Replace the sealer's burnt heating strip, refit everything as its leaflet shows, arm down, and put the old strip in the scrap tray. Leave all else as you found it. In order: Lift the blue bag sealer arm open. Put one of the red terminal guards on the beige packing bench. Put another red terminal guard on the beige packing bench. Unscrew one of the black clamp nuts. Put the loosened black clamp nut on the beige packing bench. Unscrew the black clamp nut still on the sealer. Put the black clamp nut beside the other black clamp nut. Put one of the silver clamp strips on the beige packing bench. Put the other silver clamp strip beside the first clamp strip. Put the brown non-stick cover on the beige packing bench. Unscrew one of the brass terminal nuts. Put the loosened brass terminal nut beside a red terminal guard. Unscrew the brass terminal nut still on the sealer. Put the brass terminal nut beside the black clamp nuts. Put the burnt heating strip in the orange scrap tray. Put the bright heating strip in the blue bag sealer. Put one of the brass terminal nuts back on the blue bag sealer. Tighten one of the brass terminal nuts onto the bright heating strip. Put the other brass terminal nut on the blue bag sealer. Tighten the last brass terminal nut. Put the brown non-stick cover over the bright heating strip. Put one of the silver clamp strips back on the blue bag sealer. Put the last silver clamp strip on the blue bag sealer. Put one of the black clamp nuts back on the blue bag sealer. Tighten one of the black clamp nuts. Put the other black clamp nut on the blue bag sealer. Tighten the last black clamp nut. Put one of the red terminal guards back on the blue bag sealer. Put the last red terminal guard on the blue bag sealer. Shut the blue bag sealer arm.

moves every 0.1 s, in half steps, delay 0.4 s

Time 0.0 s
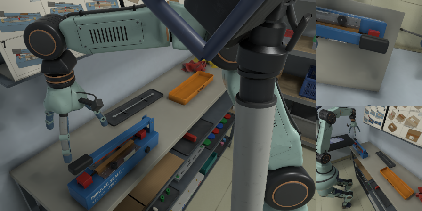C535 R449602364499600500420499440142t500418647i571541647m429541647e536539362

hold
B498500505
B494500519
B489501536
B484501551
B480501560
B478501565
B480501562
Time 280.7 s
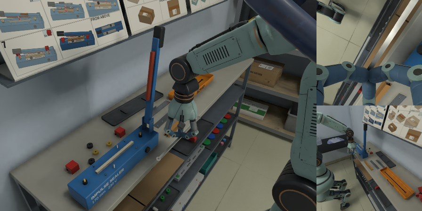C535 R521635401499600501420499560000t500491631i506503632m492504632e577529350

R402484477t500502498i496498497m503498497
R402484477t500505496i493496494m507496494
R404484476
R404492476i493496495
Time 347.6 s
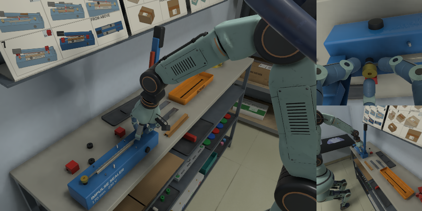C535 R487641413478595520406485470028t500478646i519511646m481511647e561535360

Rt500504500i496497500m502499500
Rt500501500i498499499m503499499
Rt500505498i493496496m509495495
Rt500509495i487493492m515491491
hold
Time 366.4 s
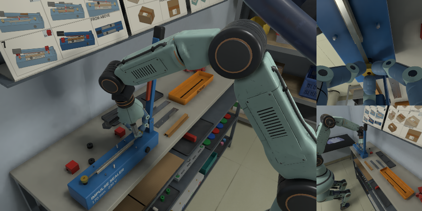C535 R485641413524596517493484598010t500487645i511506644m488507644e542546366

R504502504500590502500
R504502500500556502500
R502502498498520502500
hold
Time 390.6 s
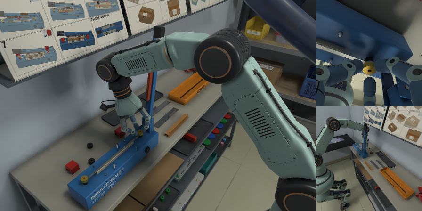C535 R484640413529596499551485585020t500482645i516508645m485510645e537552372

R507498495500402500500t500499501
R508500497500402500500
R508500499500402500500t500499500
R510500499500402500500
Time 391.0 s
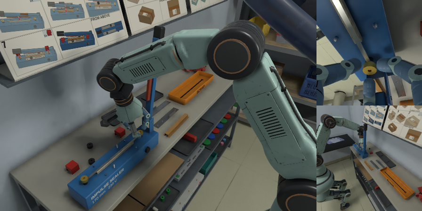C535 R485639412522596519481485597026t500479646i518510646m482510646e543545366

R508506503500402500500
R505514507498402500500
R503512508500432500500
R501504506500472502500
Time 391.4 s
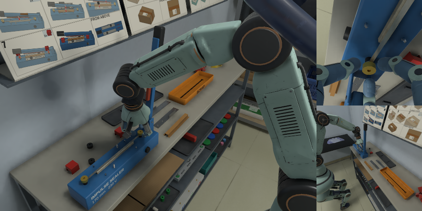C535 R486639412503595530420484558027t500478647i519511647m482511646e553538361

R500502502500494500500
hold
hold
Rt500502500i499499500m501499500
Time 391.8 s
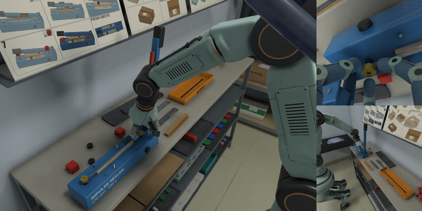C535 R487641413484595526401484498027t500478646i518511646m482511646e560535360

Rt500504500i497498500m503498500
Rt500504500
R500502500t500504500i497498500m504498500
Rt500504500i497498500m504498500
Rt500501499i499499499m502499499
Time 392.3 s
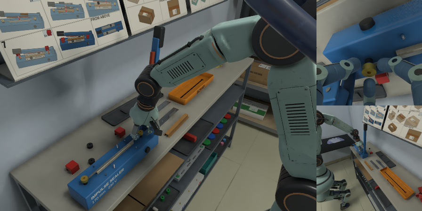C535 R487641413483595526401484495026t500479646i518511646m482511646e560535360

Rt500506497i493496496m508495495
Rt500511494i487493492m515491491
Rt500512494i485492491m517490490
R498500498500530500500t500508496i490494495m512493494
R496500498498570500500t500508496m510495495
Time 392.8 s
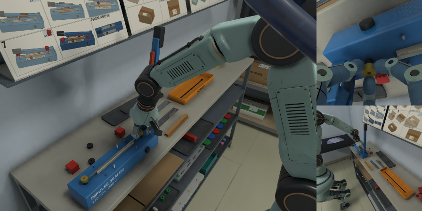C535 R487641413484595526401484495017t500483646i514508645m485509646e560535360

R494502499498594500500t500508496i489494494m508495496
R494502501500600500500t500508496i488495493m509493495
R494502501500602500500t500509496i486495493m509492495
R494502501500604500500t500510495i485495492m510491494
R494502503500602500500t500511495i484494491m511490493
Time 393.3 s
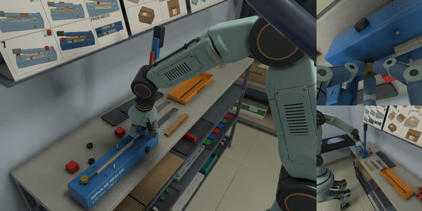C535 R486641412490595528403484520011t500486645i512506644m489508644e558536360

R495502506498602500500t500511494i484494490m512490492
R497502506498602500500
R497502506500600500500m512489492
R500502504500572500500i484495491
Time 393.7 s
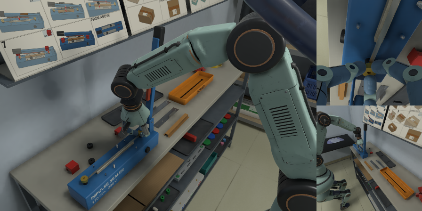C535 R486641412511596527443484581011t500486645i512505644m489508644e548541363

R502502502498532500500
Ri483497491m511487491
hold
Rt500509495i486495492m511490492
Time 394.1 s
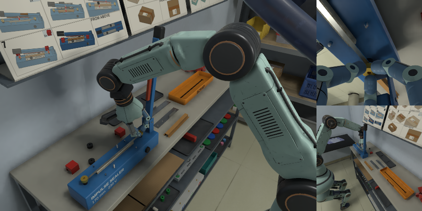C535 R485641413527596512514484598010t500487644i512504644m489509644e540549369

Rt500504498i493499497m505494497
Rt500499500i501500500m499500500
Rt500497500i502501500m497501500
Rt500496500i503502500m496502500
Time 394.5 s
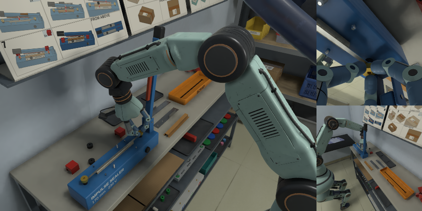C535 R485641413528596507527485595011t500487644i512504644m489509644e538550370

hold
R500502500t500499500
Rm498501501
hold
Rm500500501
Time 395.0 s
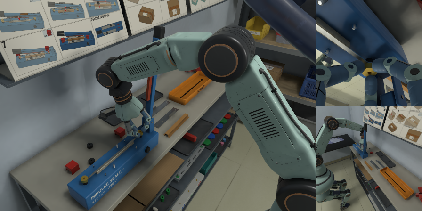C535 R485641413528596507527485595015t500484644i515505644m488509644e538550370

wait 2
R498492496500460500500m500500499
R497486492500420500500t500499500
R499488490502406502500
R505496494500406502500t500498501i501502501m498501501
R508506499500406500500t500497502i502503502m497500502
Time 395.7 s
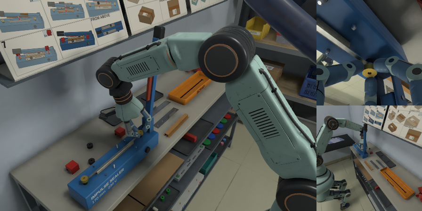C535 R485641413528596508524485596019t500483644i516506644m485511645e538550370

R508514503500412500500t500497502i503504502m496500502
R506510503500446500500t500497501
R502502502502480500500m498502501
Rm498504501
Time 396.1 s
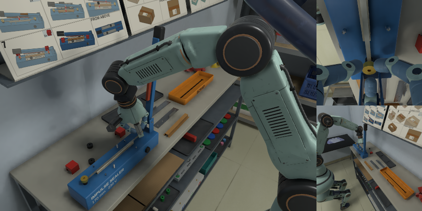C535 R485640412515596524456485588021t500481645i516507645m485511645e545543364

Rm498505501
Rt500504500i496498500m503502501
Rm504501501
Rt500504500
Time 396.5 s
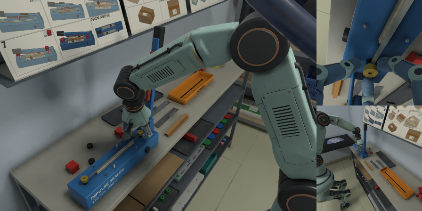C535 R486641412507595530429484568026t500478646i519510646m482507646e551540362

Rt500504500i496498500m501502500
Rt500501499i498499499m504500498
Rt500505497i492496496m510497495
Rt500510494i486492491m517492491
Rt500514493i482490488m520490488
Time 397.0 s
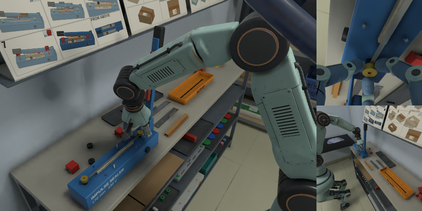C535 R486641412507595530429484568020t500482646i516508646m484507647e551540362

R500502500498506500500t500512494i483491490m517492490
R498502500498536500500m514493492
R496502502498566500500t500512494m515492491
R496502504500580500500m514490491
R498504504500586500500i483495491
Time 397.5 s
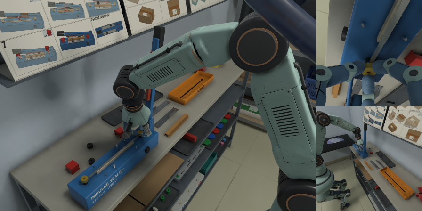C535 R486641413507595530429484569012t500485645i512506645m488505644e550540362

R498504504498586500500m513486491
R498504504498580500500i481498490m512485490
R500504504500552500500t500510495i481499490m512483490
hold
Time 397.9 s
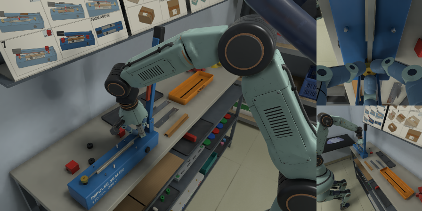C535 R486641413518596524462484591011t500486644i513503644m490508645e545544365

Ri482502492m512481489
hold
Rt500506497i488499495m512488492
R504506498t500502499i496501498m504496497
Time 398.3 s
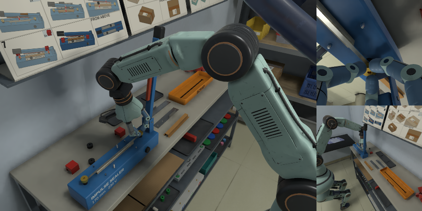C535 R485641413527596511514485598010t500487644i512501644m489510645e539549369

Rt500499500i501500500m500502500
Rt500496500i503501500m498503500
Rt500496500i503502500m497502500
hold
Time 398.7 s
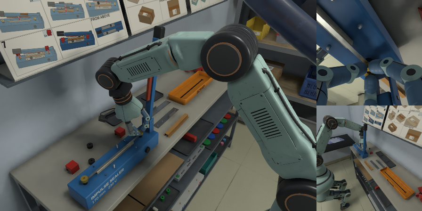C535 R485641413527596511515484598009t500488643i511501643m489509645e539549369

Rm496502501
Rm496502502
Rm496502502
Rt500501500m495503502
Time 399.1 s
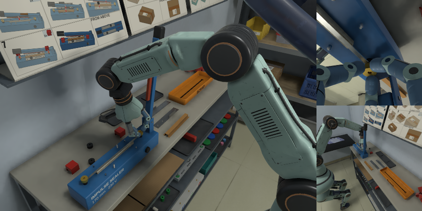C535 R485641413527596511515485598015t500484643i515502643m489510644e539549369

Rm495503502
Rm495503502
hold
R502498500t500494501i505504501m490505502
R500482500500500502500t500491502i507507502m487505502
R505464494502496504500t500491502i507508502m486505502
R534468482503480512500t500494502i504507502m488505502
R567482473504464519500m491505502
R593502480499452514500t500498501i501503501m501499500
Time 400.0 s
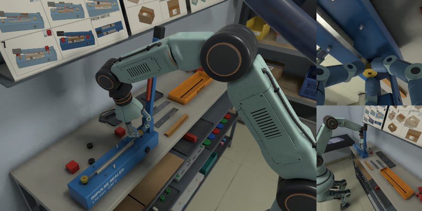C535 R485641413527596511515484598019t500484643i516504644m485512645e539549369

R601518497489444505500m505497499
R599528517486440501500m507497499
R595532534484438500500
R578532559486436502500
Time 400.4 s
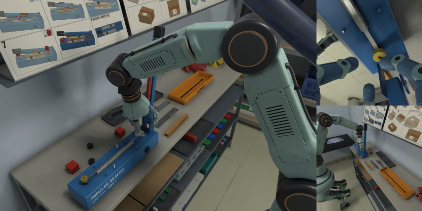C535 R492636410517597516503483598040t500474646i522512646m471516648e551540363

R556530580487436507500
R532528596491442509500
R511522602493450509500
R503522605493460507500
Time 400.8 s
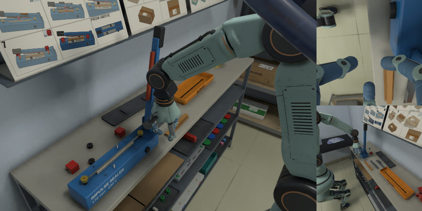C535 R513641412508599513460491591038t500474646i523513646m476514647e565533359

R500522599494470503500
R502520579494486495500
R502516555495498489500
R501508526
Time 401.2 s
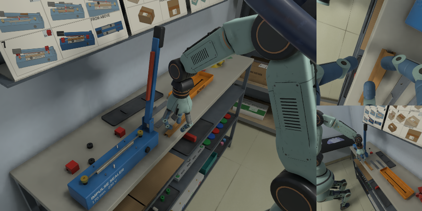C535 R521647432497600506426494567037t500474646i523513646m477514647e563536368

R501502508
hold
hold
R500516500500498500500
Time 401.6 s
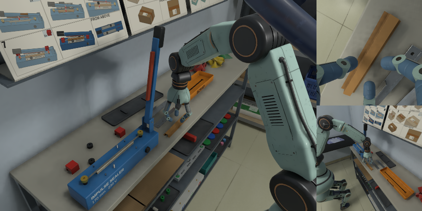C535 R522651449499600500418499557037t500474646i523513646m477514647e558545383

R500532500500496500500
R500536500
R500530498
R500516498
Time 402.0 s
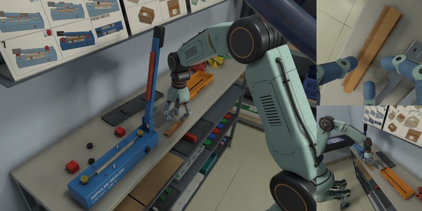C535 R522651450500600501418500557037t500474646i523513646m477514647e557546384

hold
hold
Rt500505500i496497500m506496499
Ri497498500m504497499
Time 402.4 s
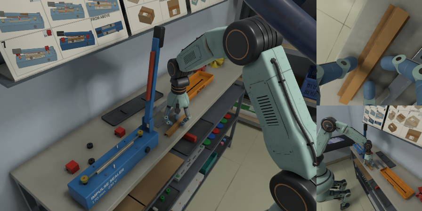C535 R522658450500600501417500556037t500474646i523513646m477514647e556548386

Rt500504499i495497498m506496498
Rt500504500i497498500m503498500
Rt500504501i497498501m503498501
Rt500503501i498499501m502499501
Rt500499500i497498500m504498500
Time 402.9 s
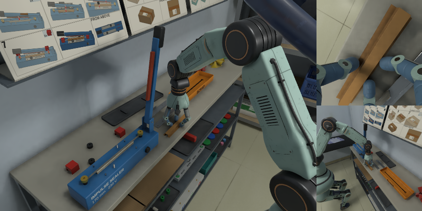C535 R522659450500600501417500556031t500477646i521512646m480512646e556548386

Rt500501500m502499500
Rt500505498i495497498m504497498
Rt500510496i493496496m507495496
hold
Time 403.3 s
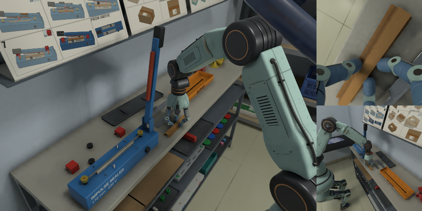C535 R522659450500600501417500556023t500480647i517510647m484510647e556548386

R500492500t500508497i495495497
R500484500
R500478500i498495499m503495498
R500476500i498495499m503494498
R500484502
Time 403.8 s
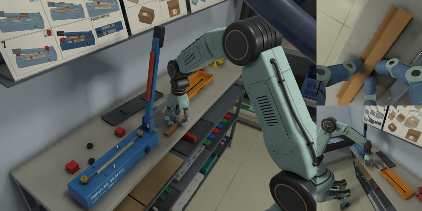C535 R522659450500600501417500556018t500482646i513510645m487509645e556548386

hold
hold
hold
R503480486i498494498m502494498
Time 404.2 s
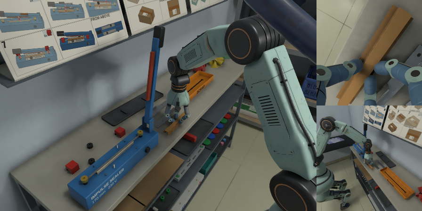C535 R522655450500600501417499556017t500482647i513509645m488509645e557546385

R507460469
R512450443500500502500
R516448421502500504500
R520450410i495496497m505496497
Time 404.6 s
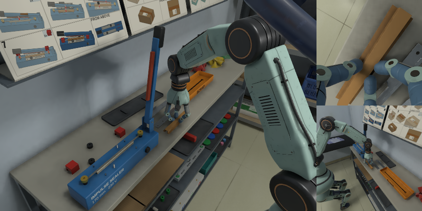C535 R522654450500600500417500556017t500481647i513509645m488509645e557546385

R520454404502500502500
R520456404500500502500
R519456401500500504500
R510456403500500504500i497496498m503495498
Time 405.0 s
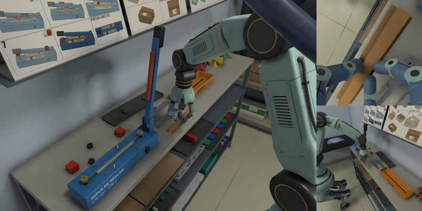C535 R525643436498600502417497556017t500481647i513508645m488508645e563538373

R496456403500500504500
R469462412500500504500
R442468423502500504500
R417476445
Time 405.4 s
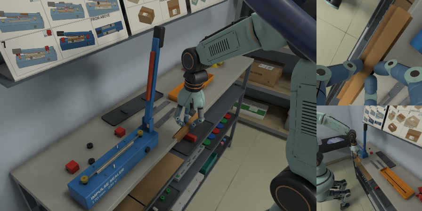C535 R529633415495600504417494556015t500481647i512509645m489509645e574530353

R404484462500500504500
R394492475500500504500
R393496481500500504500i498495498m502494498
R391496484502500504500
